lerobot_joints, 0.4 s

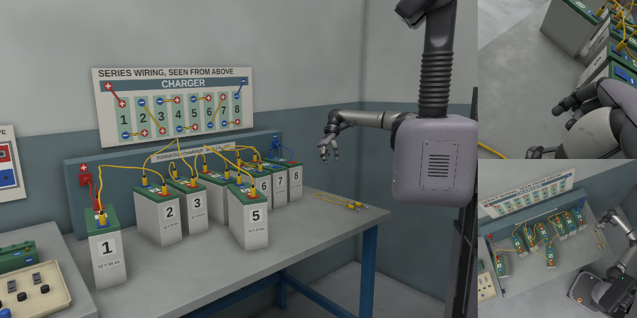R joints 90 104 93 84 -52 -93 -57, 305 -452 179, -28 20 -94, 70 72 -5, 27, tips 13 12 104, 13 67 106, 5 36 62, -8 34 56. Torso joints 699. Base. Camera 244 927 503, 31 -92 -22, -95 -31 -4
{"j1.pos": 89.7, "j2.pos": 104.0, "j3.pos": 92.9, "j4.pos": 84.1, "j5.pos": -51.6, "j6.pos": -92.8, "j7.pos": -56.6, "grip.pos": 33, "thumb_x.pos": 12.9, "thumb_y.pos": 12.1, "thumb_z.pos": 104.5, "index_x.pos": 12.6, "index_y.pos": 66.9, "index_z.pos": 105.5, "middle_x.pos": 4.8, "middle_y.pos": 36.3, "middle_z.pos": 61.9, "ring_x.pos": -8.1, "ring_y.pos": 33.9, "ring_z.pos": 55.8, "t1.pos": 699.0, "forward.pos": 0.0, "left.pos": 0.0, "turn_left.pos": 0.0}

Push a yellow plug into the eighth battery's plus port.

{"j1.pos": 82.1, "j2.pos": 102.1, "j3.pos": 71.4, "j4.pos": 82.5, "j5.pos": -36.6, "j6.pos": -92.0, "j7.pos": -66.9, "grip.pos": 33, "thumb_x.pos": 13.0, "thumb_y.pos": 11.9, "thumb_z.pos": 104.0, "index_x.pos": 12.5, "index_y.pos": 67.7, "index_z.pos": 105.4, "middle_x.pos": 4.8, "middle_y.pos": 36.4, "middle_z.pos": 62.0, "ring_x.pos": -8.1, "ring_y.pos": 34.1, "ring_z.pos": 55.2, "t1.pos": 699.0, "forward.pos": 0.2, "left.pos": -0.1, "turn_left.pos": 0.0}
